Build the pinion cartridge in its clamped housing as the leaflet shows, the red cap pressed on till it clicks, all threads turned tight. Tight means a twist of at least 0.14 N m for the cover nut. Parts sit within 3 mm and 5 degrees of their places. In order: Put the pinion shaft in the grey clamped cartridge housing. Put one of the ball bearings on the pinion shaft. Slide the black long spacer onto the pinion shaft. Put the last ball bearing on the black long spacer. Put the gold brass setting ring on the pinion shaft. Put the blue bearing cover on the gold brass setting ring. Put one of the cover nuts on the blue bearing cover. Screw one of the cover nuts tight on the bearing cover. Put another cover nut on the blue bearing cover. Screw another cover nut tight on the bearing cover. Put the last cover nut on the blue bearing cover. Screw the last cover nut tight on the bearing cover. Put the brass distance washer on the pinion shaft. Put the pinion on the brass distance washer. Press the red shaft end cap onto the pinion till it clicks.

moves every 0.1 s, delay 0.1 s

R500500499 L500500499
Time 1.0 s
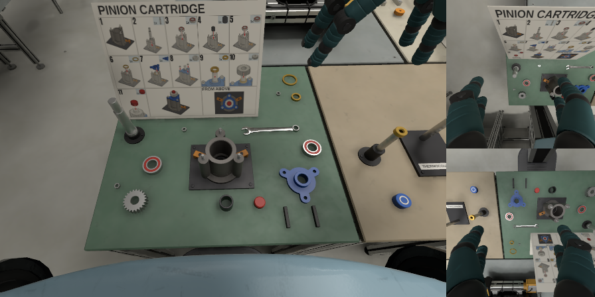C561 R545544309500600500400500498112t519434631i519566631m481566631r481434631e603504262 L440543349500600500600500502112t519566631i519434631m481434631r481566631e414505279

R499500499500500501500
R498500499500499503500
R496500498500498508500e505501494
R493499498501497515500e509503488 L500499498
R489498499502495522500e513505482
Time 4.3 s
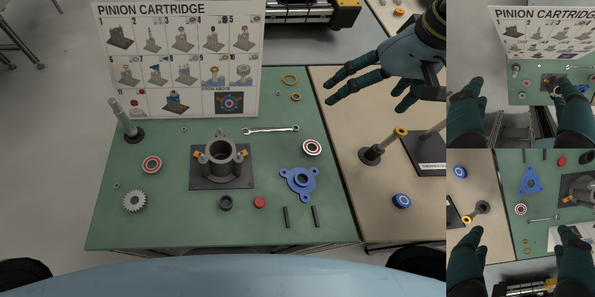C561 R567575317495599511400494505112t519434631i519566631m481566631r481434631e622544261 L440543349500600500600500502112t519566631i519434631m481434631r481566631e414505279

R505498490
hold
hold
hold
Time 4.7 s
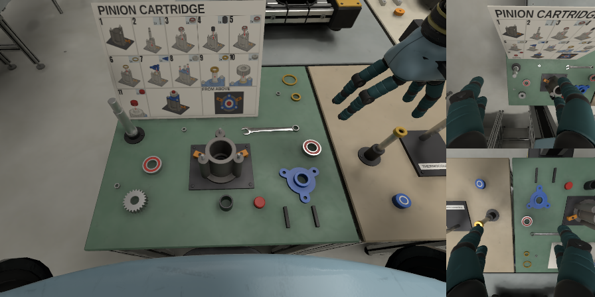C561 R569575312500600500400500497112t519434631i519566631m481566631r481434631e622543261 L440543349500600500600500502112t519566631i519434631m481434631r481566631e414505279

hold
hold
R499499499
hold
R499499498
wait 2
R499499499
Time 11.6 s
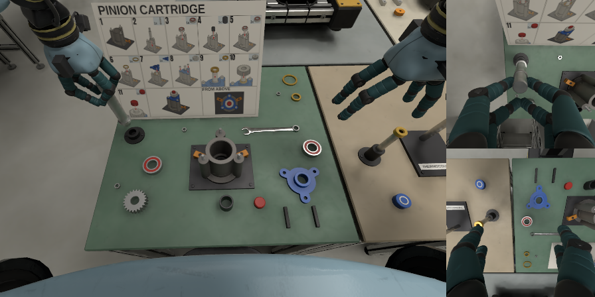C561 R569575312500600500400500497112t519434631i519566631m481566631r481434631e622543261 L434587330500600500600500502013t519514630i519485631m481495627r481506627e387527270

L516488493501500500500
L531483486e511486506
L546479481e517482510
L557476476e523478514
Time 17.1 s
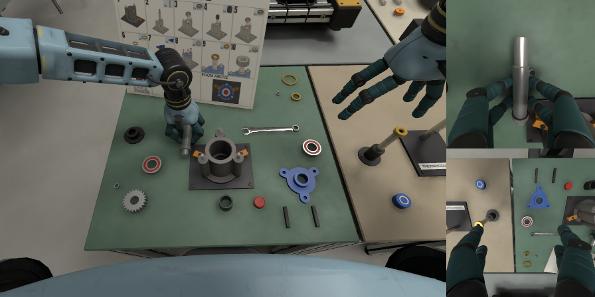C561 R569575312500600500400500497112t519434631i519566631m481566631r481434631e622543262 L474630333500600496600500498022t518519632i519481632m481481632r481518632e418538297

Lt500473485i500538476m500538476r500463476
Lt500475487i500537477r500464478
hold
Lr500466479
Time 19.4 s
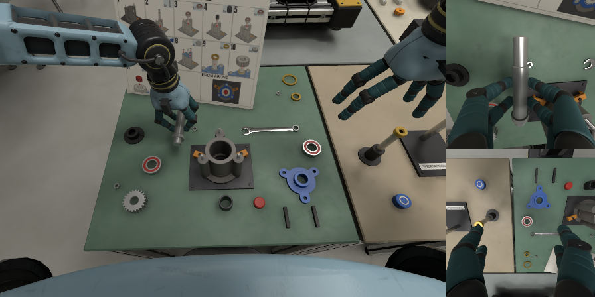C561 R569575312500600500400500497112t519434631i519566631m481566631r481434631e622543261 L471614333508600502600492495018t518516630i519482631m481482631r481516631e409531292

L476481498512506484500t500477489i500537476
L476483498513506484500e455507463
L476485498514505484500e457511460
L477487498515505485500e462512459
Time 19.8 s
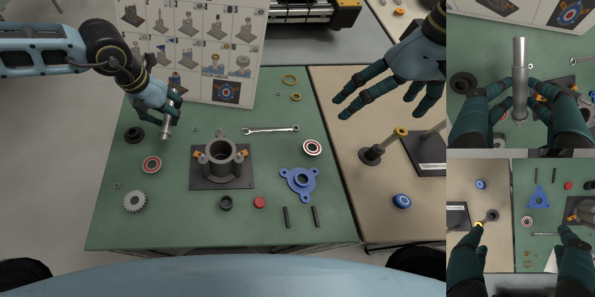C561 R569575312500600500400500497112t519434631i519566631m481566631r481434631e622543261 L464608333526596515596476486018t518516630i519482631m481482631r481516631e394532281

L478488498515504485500
L479490498516504486500
L480491498516503486500
L481493498517502486500
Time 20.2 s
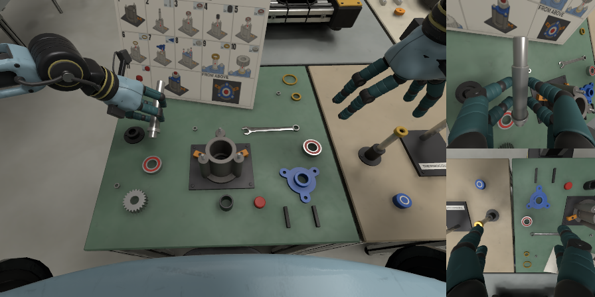C561 R569574312500600500400500497112t519434631i519566631m481566631r481434631e622543262 L457605333542586529590464476018t518516630i519482631m481482631r481516631e382536267

L483495497517501486500
L485497497517501487500
L486497497517500487500
L486498498518499488500
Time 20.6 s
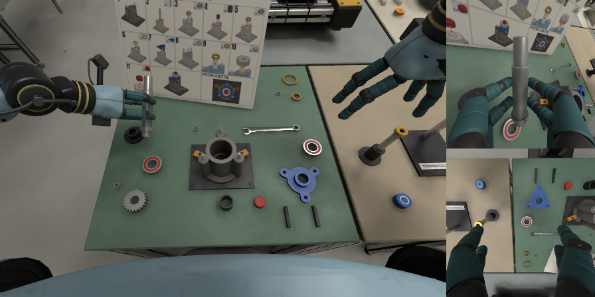C561 R569574312500600500400500497112t519434631i519566631m481566631r481434631e622543262 L452603333555571544583455467018t518516630i519482631m481482631r481516631e375544254

L484498498519498490500
L483498498520497493500
L482499498520496496500
L482500498521494498500
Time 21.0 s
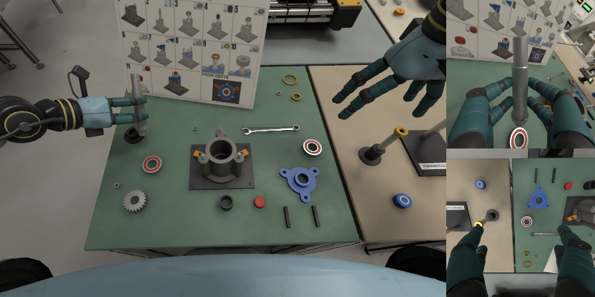C561 R569574312500600500400500497112t519434631i519566631m481566631r481434631e622543262 L447602334561553559579455459018t518516630i519482631m481482631r481516631e372550242

L482502498521494499500
L483502497521494500500
L483504497521494501500
L484505498521494502500e499500497
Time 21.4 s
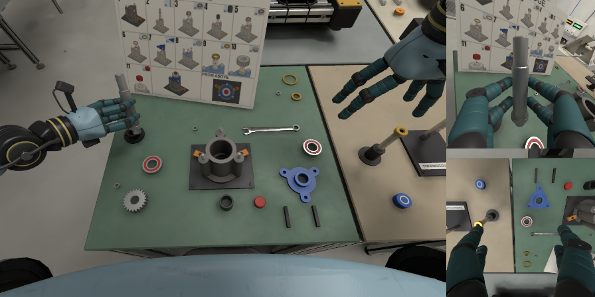C561 R569574312500600500400500497112t519434631i519566631m481566631r481434631e622543262 L442603334558539572581463455018t518516630i519482631m481482631r481516631e372552235

L485507498521494504500
L487507499521495505500
L489508499521496506500
L491508498520496506500
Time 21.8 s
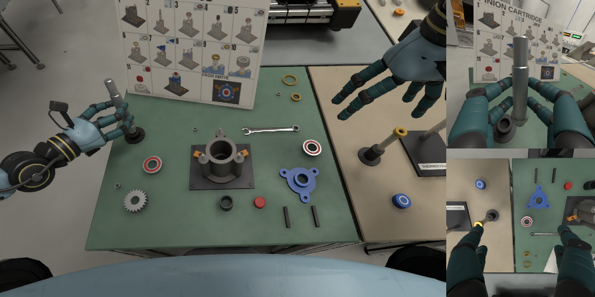C561 R569575312500600500400500497112t519434631i519566631m481566631r481434631e622543262 L436606334551520584585479453018t518516630i519482631m481482631r481516631e372553234

L494507498518497506500e502506516
L496505498516498505500t500478490m500538476e503507515
L498504499513499505500e503507512
L499502499510500504500
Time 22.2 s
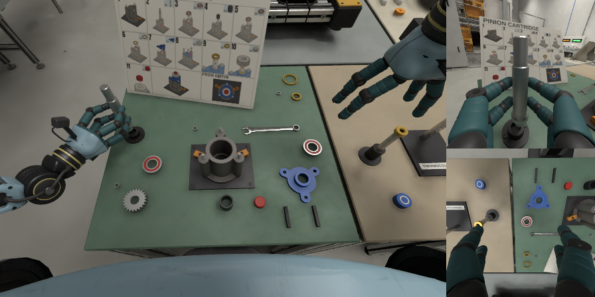C561 R569574312500600500400500497112t519434631i519566631m481566631r481434631e622543262 L434607334548505588588494452018t518516630i519482631m481482631r481516631e372554239

hold
hold
hold
hold
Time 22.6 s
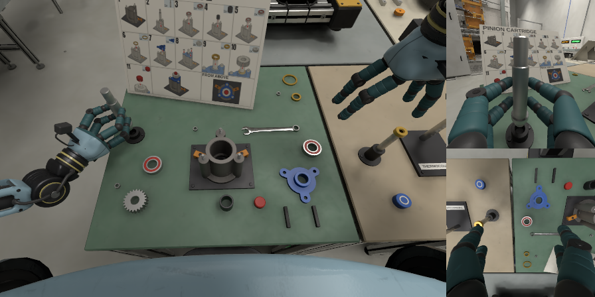C561 R569575312500600500400500497112t519434631i519566631m481566631r481434631e622543262 L433608334548501588588500452018t518516630i519482631m481482631r481516631e373556242

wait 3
L501503499
L502508499
L502510500
L501510500
L501508499
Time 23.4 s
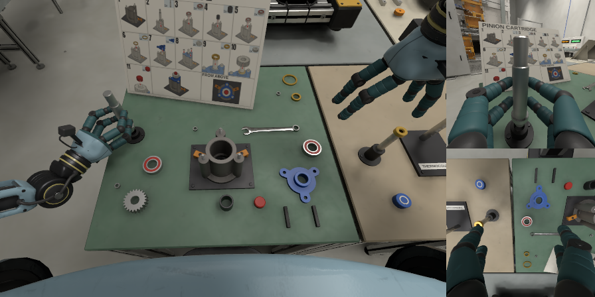C561 R569575312500600500400500497112t519434631i519566631m481566631r481434631e622543262 L434611334548501588588500452018t518516630i519482631m481482631r481516631e373556244

L500508499
L500507499
L500507499
L501507499
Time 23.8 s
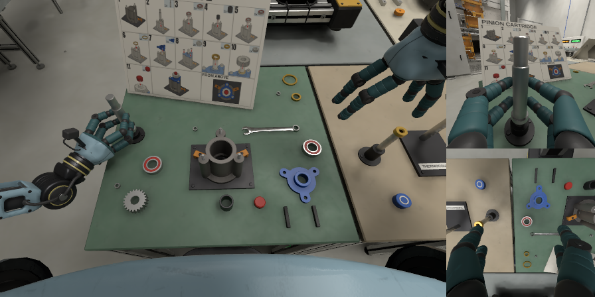C561 R569575312500600500400500497112t519434631i519566631m481566631r481434631e622543262 L434614334548500588588500452018t518516630i519483631m481482631r481516631e373558246

L500506498
L501504498
hold
hold
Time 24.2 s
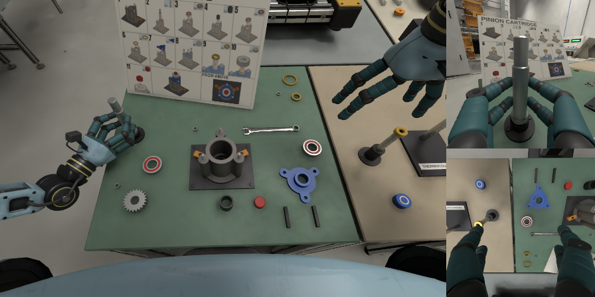C561 R569575312500600500400500497112t519434631i519566631m481566631r481434631e622543262 L434617334548500588588500452018t518517630i519483631m481482631r481516631e374559248

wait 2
Lt500488496i500521491m500521491r500481492
Lt500499500i500499500m500501500r500501500
Lt500502500i500498500m500498500r500502500
L500499499t500504500i500496500m500496500r500504500
L500499499t500511500i500491500m500490500r500511500
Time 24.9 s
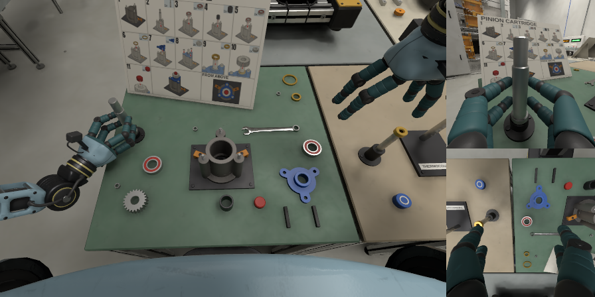C561 R569575312500600500400500497112t519434631i519566631m481566631r481434631e622543262 L434617334548501588588500452021t518518631i519481631m481480632r481518631e374559248

Lt500512500i500489499m500489499r500512500
Lt500508500i500492500m500492499r500509500
Li500496500m500497500
hold
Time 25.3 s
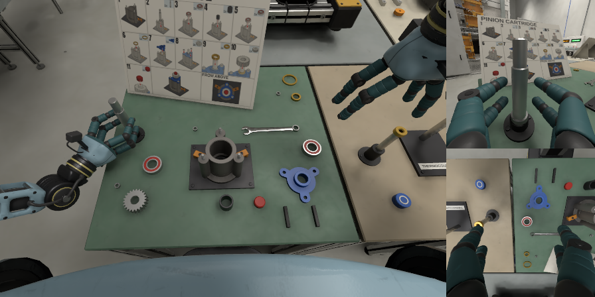C561 R569575312500600500400500497112t519434631i519566631m481566631r481434631e622543262 L434617334548500588588500452043t518530631i519471631m481470631r481529631e374559248

hold
L500496499
L499489498
L499480497
L498470495
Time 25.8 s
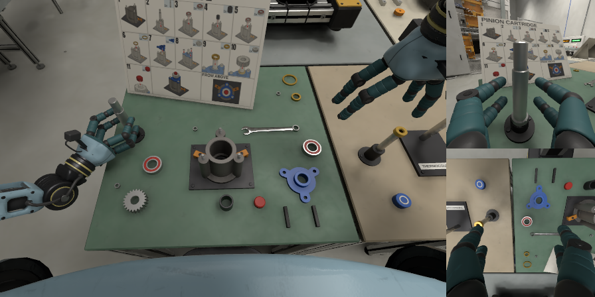C561 R569575312500600500400500497112t519434631i519566631m481566631r481434631e622543262 L434615334548501588588500452044t518530631i519470631m481470631r481530631e374558247

L498460494
L497451493
L497448492496500499500
L498450491488501498500
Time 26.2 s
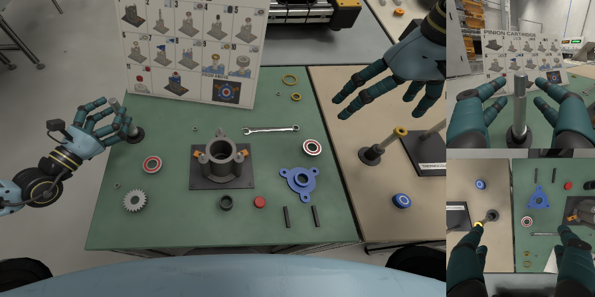C561 R569575312500600500400500497112t519434631i519566631m481566631r481434631e622543262 L433602333548501588588499452044t518530631i519470631m481470631r481530631e372554238

L500456491479502498500
L501463491473503499500
L501469492470504501500
L501476494468505504500
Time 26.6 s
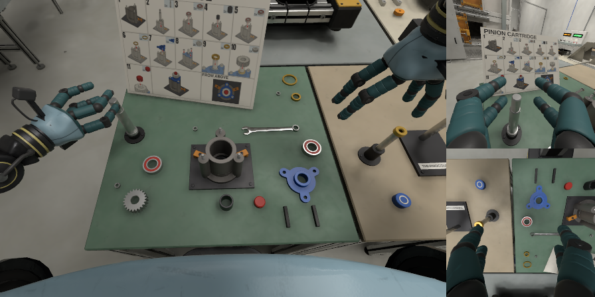C561 R569575312500600500400500497112t519434631i519566631m481566631r481434631e622543262 L432588330549521585587487453044t518530631i519470631m481470632r481530631e373549222

L502483496468506506500
L502490498468507508500
L502496500469506509500
L501500501469505510500
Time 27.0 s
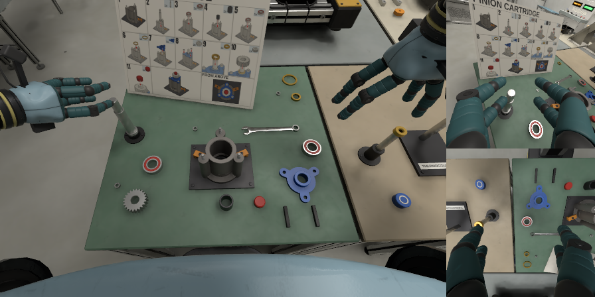C561 R569575312500600500400500497112t519434631i519566631m481566631r481434631e622543262 L433584329552552568585476454044t518530631i519470631m481470632r481530631e373548221

L501502502470503512500
L501503503471501514500
L502504503472499517500
L502505503473498520500
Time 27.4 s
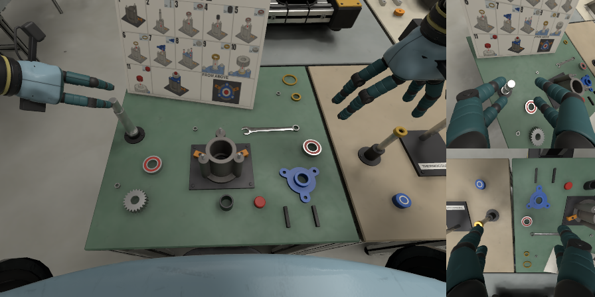C561 R569575312500600500400500497112t519434631i519566631m481566631r481434631e622543262 L433585329545578544587472460044t518530631i519470631m481470632r481530631e372548236

L502505503475496522500
L502505503477496524500
L503506503479495523500
L502506503481495522500
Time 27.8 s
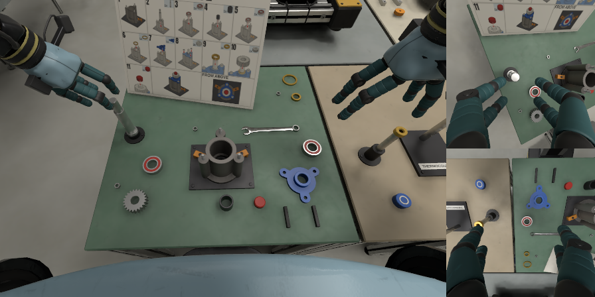C561 R569575312500600500400500497112t519434631i519566631m481566631r481434631e622543262 L433587330523595520594484470044t518530631i519470631m481470632r481530631e375547255

L502505503484496518500
L502504502488496514500
L501503501492497510500
hold
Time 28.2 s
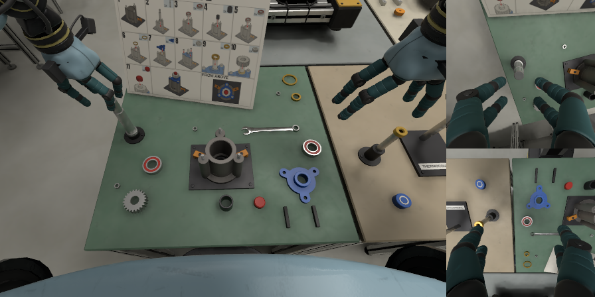C561 R569575312500600500400500497112t519434631i519566631m481566631r481434631e622543262 L433589330504600503597497476044t518530631i519470631m481470632r481530631e382546270

hold
hold
hold
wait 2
L499508499t500495500i500505500m500505500r500495500
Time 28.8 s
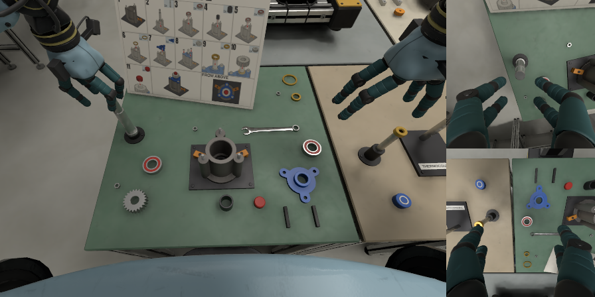C561 R569575312500600500400500497112t519434631i519566631m481566631r481434631e622543262 L433589331500600501597500477044t518530631i519470631m481470632r481530631e384546273

L499516499499500500500t500494499i500510498m500511498r500490498
L499524498t500496500i500505500m500504500r500496500
L499526499t500493499i500512498m500512497r500489498
L500525499t500500501i500499501m500498501r500501501
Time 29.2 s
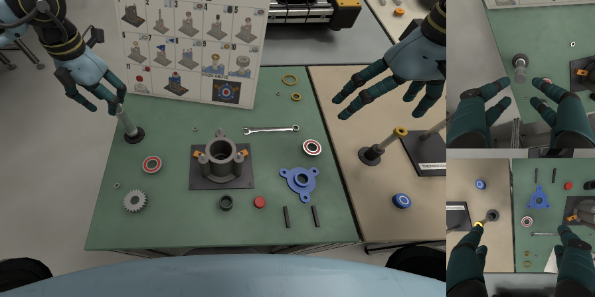C561 R569575312500600500400500497112t519434631i519566631m481566631r481434631e622543262 L433593331500600500597500477033t518525630i519476630m481477631r481524630e384547272

L500522499
L500515499m500495501
hold
hold
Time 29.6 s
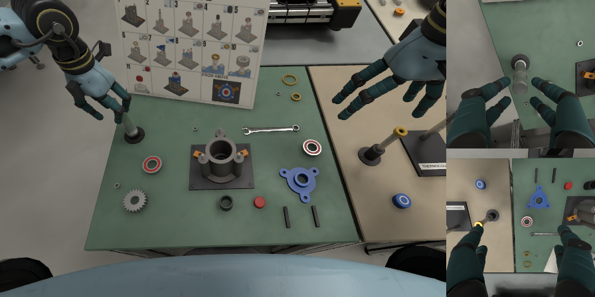C561 R569575312500600500400500497112t519434631i519566631m481566631r481434631e622543262 L433602331500600500597500477032t518525631i519476631m481476631r481524631e384550272

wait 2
Lt500494500i500506500m500505500r500495500
hold
Lt500494500m500505500r500495500
Lt500494500i500506500m500505500r500495500
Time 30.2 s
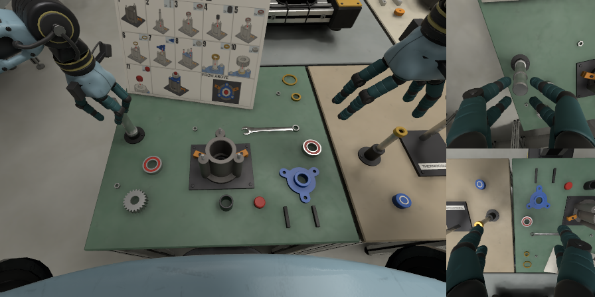C561 R569575312500600500400500497112t519434631i519566631m481566631r481434631e622543262 L433602331500600500597500477025t518521631i519479631m481478631r481522631e383550272

Lt500494500i500505500m500505500r500495500
Lt500494500i500506500m500505500r500495500
Lt500499500i500501500m500505500r500495500
Lm500505500r500495500
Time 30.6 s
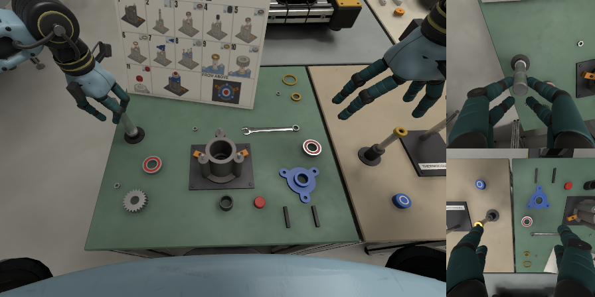C561 R569575312500600500400500497112t519434631i519566631m481566631r481434631e622543262 L433602331500600500597500477017t518515632i519483632m481483631r481516631e383550272

Lm500505500r500495500
Li500501499m500505500r500495500
Lm500505500r500495500
Lm500505500r500495500
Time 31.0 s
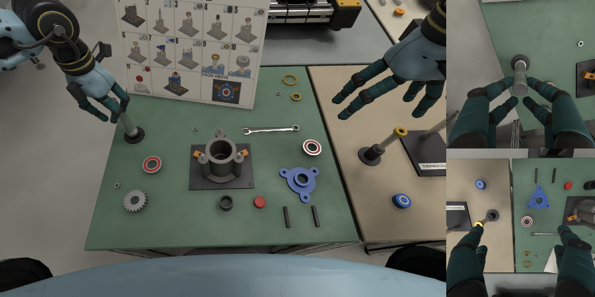C561 R569575312500600500400500497112t519434631i519566631m481566631r481434631e622543262 L433602331500600500597500477018t518516632i519482632m481488631r481511631e383550272

Lm500505500r500495500
Lt500493498i500509497m500507497r500493497
Lt500483492i500524489m500520488r500480488
Lt500475487i500536479m500531477r500469477
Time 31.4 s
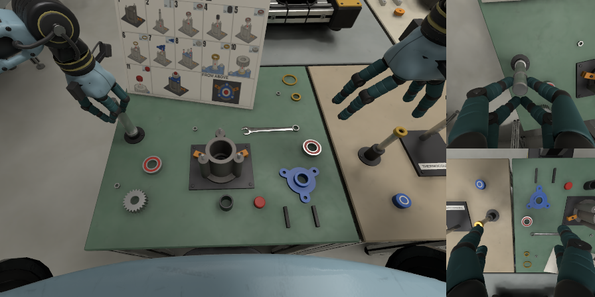C561 R569575312500600500400500497112t519434631i519566631m481566631r481434631e622543262 L433602331500600500597500477016t518515632i519483631m481494631r481506631e383550272

Lt500474485i500538476m500533474r500467474
Lt500475486i500538476m500532475r500468475
hold
Lt501476487
L500496498
